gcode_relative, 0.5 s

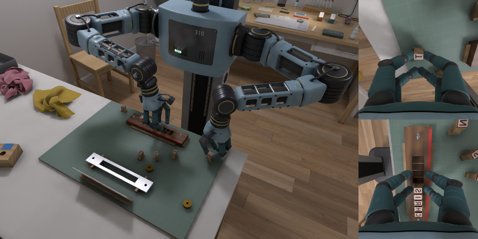R 362 5 57, -1 25 -97, 100 0 -1, 25, tips 19 -21 131, 19 21 131, -19 19 130, -19 -20 130. L 377 231 44, 0 0 -100, -22 -98 0, 13, tips 19 15 130, 19 -14 131, -19 -6 128, -19 6 128. Base. Camera 915 352 659, -67 -32 -66, -46 89 4

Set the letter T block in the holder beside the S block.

T1 G91 G1 X-2.5 Y-34.0 Z24.0 A-2.6 B-0.3 C17.9 S24.6
T1 M100 (index) 0.0 -1.3 0.1
T1 M100 (ring) 0.0 0.5 1.1
T2 G91 G1 X-5.3 Y-56.6 Z46.4 A2.1 B-4.3 C-23.4 S0.4
T2 M100 (thumb) 0.0 6.0 2.6
T2 M100 (index) 0.0 -8.6 2.8
T2 M100 (middle) 0.0 -7.9 2.6
T2 M100 (ring) 0.0 7.9 2.6
